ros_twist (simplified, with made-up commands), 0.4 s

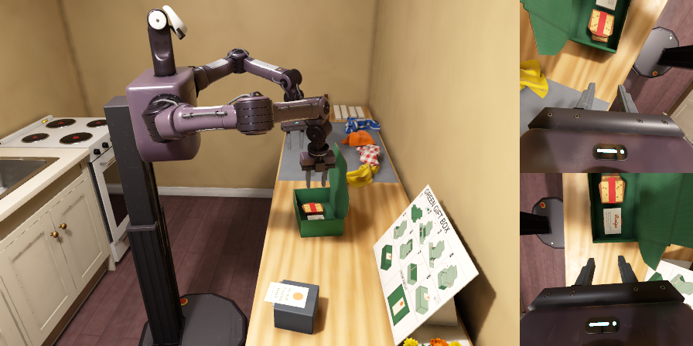R 543 -127 242, 0 14 -99, 100 4 0, 43. L 515 212 243, 1 -14 -99, -99 -17 1, 41. Base. Camera 326 -1267 870, 2 89 -45, 100 -4 -4

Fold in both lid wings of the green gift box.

right_twist: {linear: {x: 0.162, y: -0.099, z: 0.049}, angular: {x: 0.16, y: 0.01, z: -0.09}}
right_gripper: {position: 0.043}
left_twist: {linear: {x: 0.213, y: -0.050, z: 0.047}, angular: {x: -0.16, y: -0.03, z: -0.38}}
left_gripper: {position: 0.041}
cmd_vel: {linear: {x: 0.000, y: 0.000}, angular: {z: 0.000}}
